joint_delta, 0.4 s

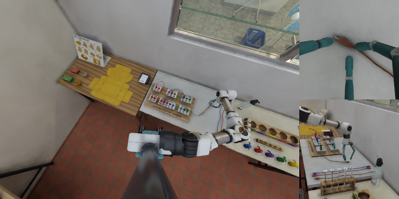R joints 30 73 -45 77 76 -72 -143, 457 -677 43, 3 -2 -100, -80 60 -4, 36, tips 0 -40 200, 16 9 200, -13 8 199. Torso joints 462. Base. Camera 33 -9 1159, 36 3 -93, 8 -100 -1

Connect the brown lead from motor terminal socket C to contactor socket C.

R499491498488496505497498t500500500i498499500m500500500
